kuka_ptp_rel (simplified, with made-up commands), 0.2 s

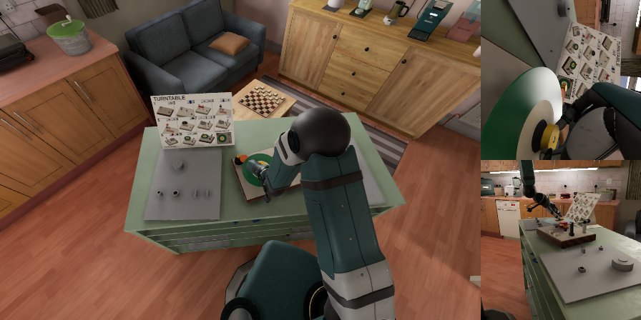R joints -47 51 124 -50 -59, 437 376 125, 71 0 -71, -1 100 0, 19, tips 15 23 124, 15 69 125, 7 45 62. Torso joints 806. Base. Head 32 58. Camera -1 210 903, 45 28 -85, 53 -85 0

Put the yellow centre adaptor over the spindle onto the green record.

PTP_REL {A1 -0.06, A2 0.86, A3 -0.45, A4 -0.41, A5 0.03}
GRIP(4.2)
